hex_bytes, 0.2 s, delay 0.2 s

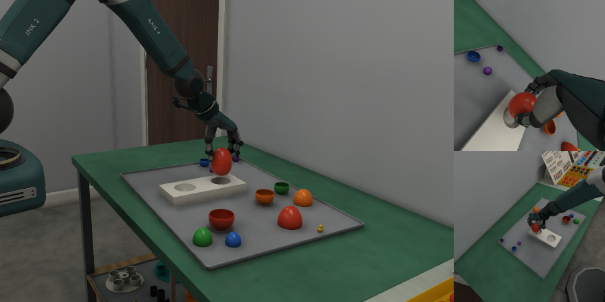R -3 338 1103, 0 100 0, 82 0 57, 48, tips 15 14 124, 24 77 126, 6 78 125. Base. Camera 440, 1 28 96, 100 -3 0

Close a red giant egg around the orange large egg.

800800800800800800A6E800800800800800800800800800800800800
